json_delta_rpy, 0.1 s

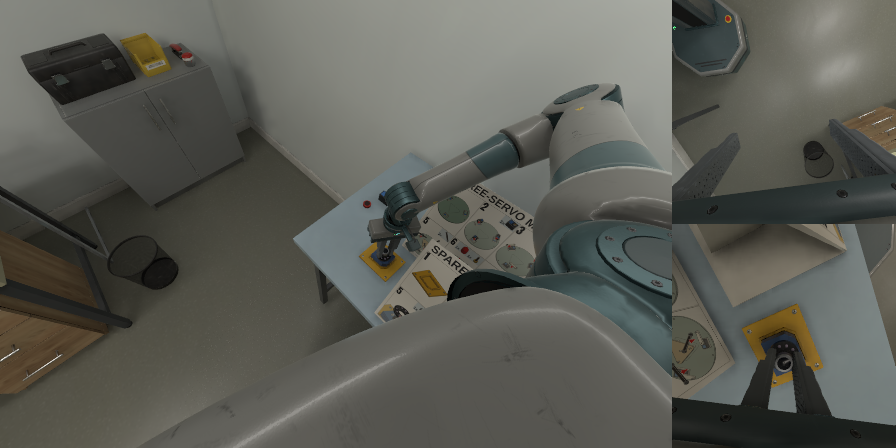R 375 -320 60, 0 0 -100, 26 96 0, 24. L 466 530 433, 0 0 -100, 0 100 0, 128. Base. Head -25 57. Camera 118 -29 781, 49 -23 -84, -43 -90 0

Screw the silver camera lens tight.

{"right": {"rotation": {"roll": 0.0, "pitch": 0.0, "yaw": -11.5}, "grip": 0.14}}
